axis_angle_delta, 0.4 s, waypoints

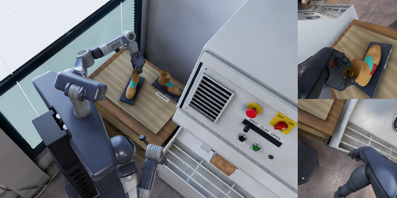R 223 -270 238, -42 0 -91, 91 0 -42, 96, tips 15 -12 123, 21 106 124, 4 106 125, -13 107 122, -28 104 102. L 528 306 171, 0 1 -100, 5 100 1, 24, tips 16 -27 124, 25 -65 125, 7 -66 126, -10 -41 57, -21 -41 52. Base. Camera -112 -570 1666, 33 38 -86, 81 -59 6

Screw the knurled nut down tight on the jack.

right position: 0.0 0.0 0.0
left position: 0.1 0.0 0.0; rotation: 0.00 0.00 -1.00 35.6; gripper: 0.9; thumb: 0.0 -1.7 -0.5; index: -0.2 0.9 -0.3; middle: 0.0 0.8 -0.3; ring: -0.1 -0.2 -0.1; little: 0.0 -0.1 -0.1
base: 0.0 0.0 0.0
